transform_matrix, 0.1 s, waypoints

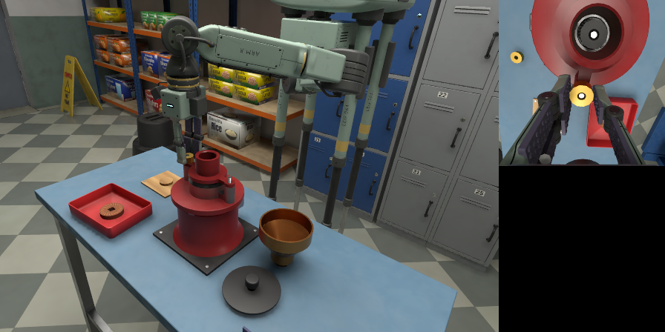R 759 31 198, 0 0 -100, 99 15 0, 26. Camera 1177 531 512, -70 -54 -47, -63 78 5
matrix: -0.152 0.988 -0.001 0.759 0.988 0.152 0.004 0.031 0.004 0.000 -1.000 0.198; gripper: 0.026

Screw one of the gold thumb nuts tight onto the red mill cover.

matrix: 0.737 0.676 0.003 0.759 0.676 -0.737 0.003 0.031 0.004 -0.001 -1.000 0.198; gripper: 0.000
